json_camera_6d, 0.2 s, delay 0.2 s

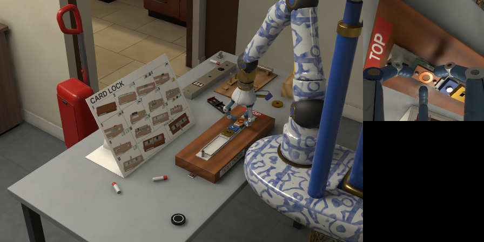R 230 -2 1942, -2 82 57, -60 44 -66, 41, tips 0 -28 132, 25 14 133, -25 14 133. Base. Camera 1151, 0 -83 -56
{"arm": {"position": [0.230, -0.002, 1.942], "rotation": [0.800, 0.350, -0.488, -0.600, 0.444, -0.665], "gripper": 0.041, "thumb": [0.000, -0.028, 0.132], "index": [0.025, 0.014, 0.133], "middle": [-0.025, 0.014, 0.133]}, "base": [0.000, 0.000, 0.000]}

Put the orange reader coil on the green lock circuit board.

{"arm": {"position": [0.228, -0.024, 1.939], "rotation": [0.772, 0.370, -0.517, -0.636, 0.430, -0.641], "gripper": 0.045, "thumb": [0.000, -0.035, 0.133], "index": [0.025, 0.014, 0.132], "middle": [-0.025, 0.014, 0.132]}, "base": [0.000, 0.000, 0.000]}
